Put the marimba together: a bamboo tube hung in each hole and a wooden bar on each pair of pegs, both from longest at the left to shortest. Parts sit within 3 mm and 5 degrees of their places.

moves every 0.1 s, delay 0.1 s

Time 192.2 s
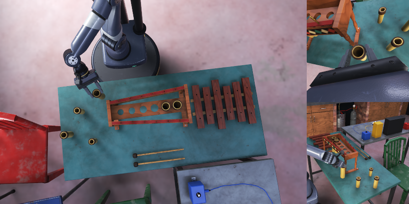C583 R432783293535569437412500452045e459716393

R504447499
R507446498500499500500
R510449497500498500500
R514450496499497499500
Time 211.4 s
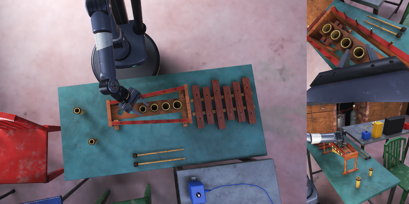C583 R494773273562569462448501415054e447714377

R470484494499511500500
R457488491500516500500
R450493490500518500500
R449497490500519500504
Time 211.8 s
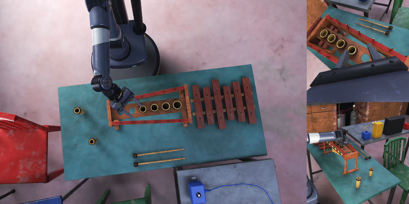C583 R482766271556569453436501424059e447714381

R447500492500520500500
R447501493500519500500
R447502496500519500500
R448504499500519501500
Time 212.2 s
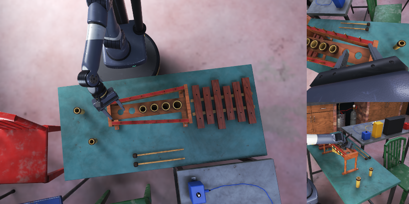C583 R457766266539568438415502447063e449714385

R448504502499519501500
R447505505500520501500
R448506508500520501500
R448507510500519500500
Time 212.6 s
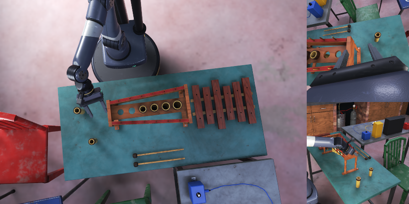C583 R437767267522568430405501470063e450714387

R447511513500519500500
R448516514500519501500
R453525513500518501500
R460533511500515501500
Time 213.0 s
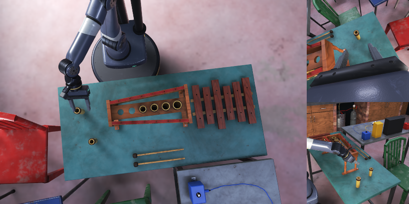C583 R415772272502568427400501498063e452714388

R472537508500510500500
R483537505500506500500
R492527503
R498517501501502501500
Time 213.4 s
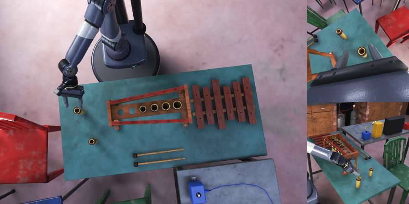C583 R402787275490568427401501514063e450714383

R500508500
R500504500500500500500
hold
hold
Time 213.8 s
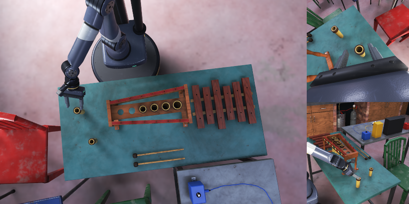C583 R401792276489568427401500516063e449714381

hold
R499506494
R497513488
R497517488
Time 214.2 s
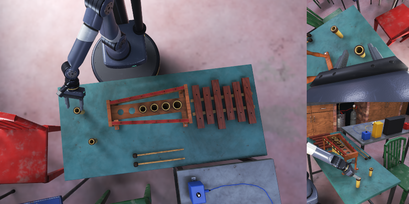C583 R401793274489568427401501515063e448714380

R498518491
R499516496
R499513499
R500507501
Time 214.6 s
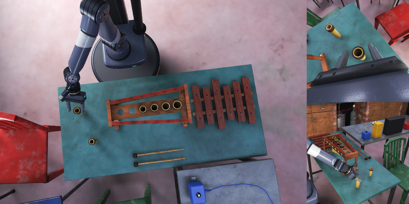C583 R400801271489568428401501515063e444714373

hold
hold
R500499500500500500460
R500500500500500500460
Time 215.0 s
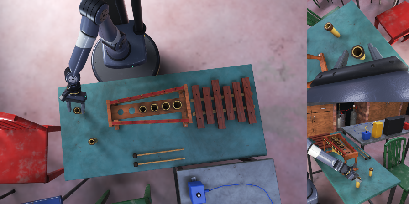C583 R400802271489568427401501516063e443714372

R500500500500500500460
R500500500500500500460
R500499500500500500460
R500500500500500500490
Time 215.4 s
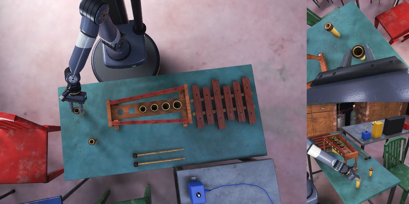C583 R400802271489568427401500516038e443714372

R500500500500500500490
R500500500500500500490
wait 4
R500490500
R502480500
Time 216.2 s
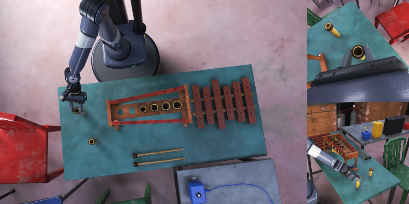C583 R400802271489568428401501516038e443714372

R509467500500499500500
R516458500500498500500
R523454500500497500500
R527454499500496500500
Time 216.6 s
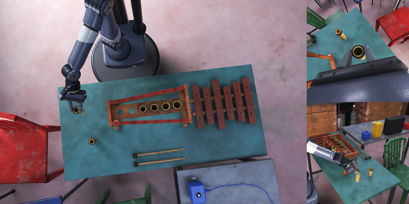C583 R405786271490568427401500514038e448714380

R531454499500496500500
R533455499500495500500
R533458499500495500500
R534457499500495499500
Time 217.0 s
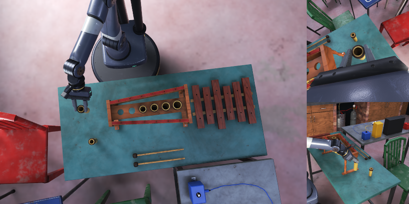C583 R419767271495568427400500507038e452715390

R537458499500495499500
R539461499500495500500
R543466499500494500500
R546471499500493500500
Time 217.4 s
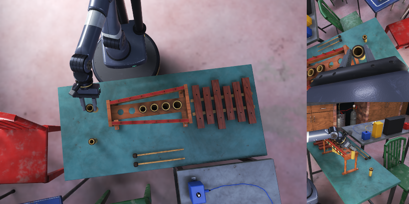C583 R435749271500568427400500500038e451716396

R549478499500493500500
R552485499500493500500
R555494499500492500500
R554502498500492500500
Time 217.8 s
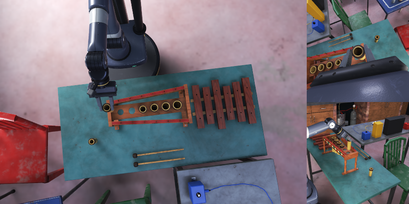C583 R458741271507568427401499490038e446716396

R547512499500493500500
R538519499500495499500
R524524500500496499500
R513526500
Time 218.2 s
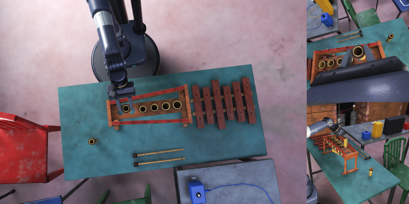C583 R477746270513569428402499481038e443715392

R505520500
R501512500
R499505500
hold
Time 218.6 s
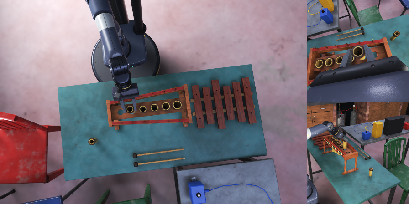C583 R479754271514569429402500480038e442715392

hold
R499503500
R499506500499500500500
R500507500
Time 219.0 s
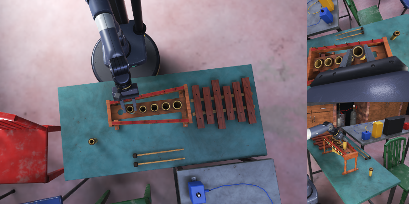C583 R479756270514568428402500480038e442715392

R500507500
R499509500
R499512500
R499522500
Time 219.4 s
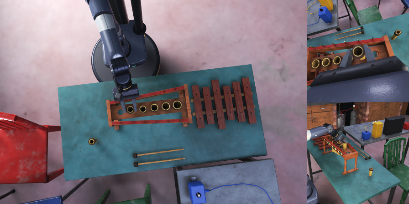C583 R479759270514568428402499480038e442715392

R500532500
R500536500
R499532501
R499522501
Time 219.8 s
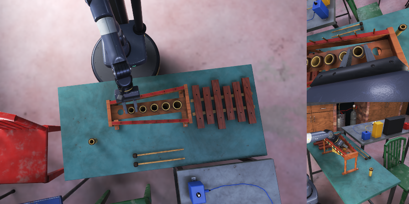C583 R479772270514568428402499480038e443715391

R499512501
R499505500
hold
hold
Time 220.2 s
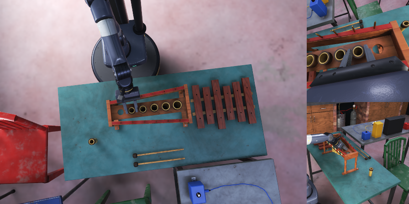C583 R479777270515567428402500480038e443715390

R500500500500500500500
hold
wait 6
R499500500500500500514
R499500500500500500508
